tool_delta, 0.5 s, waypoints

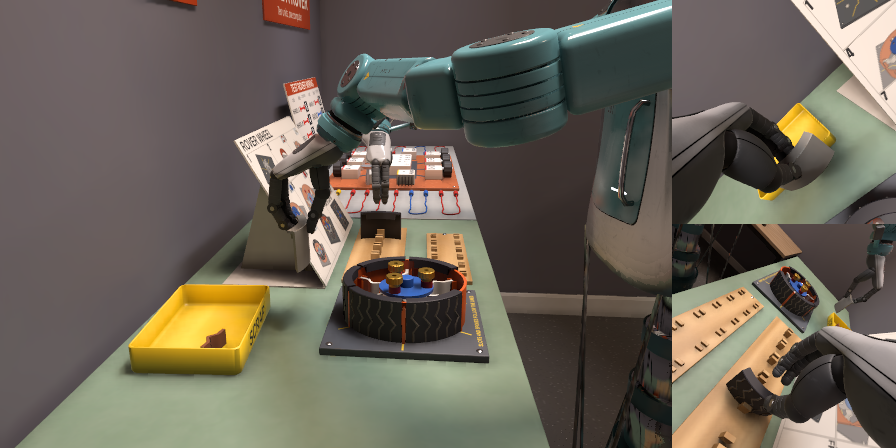R 92 293 1244, 0 100 0, -14 0 -99, 24, tips 15 27 125, 24 66 125, 7 66 125. L -55 238 831, 1 100 -1, 99 -1 -14, 7, tips 16 -36 124, 23 -59 125, 8 -58 125. Base. Camera 387, -1 27 96, 100 2 0

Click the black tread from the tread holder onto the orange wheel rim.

R500500500500500500499t500500500i500500500m500500500 L492405538501500499493t504467483i498516493m497518491 B500500500
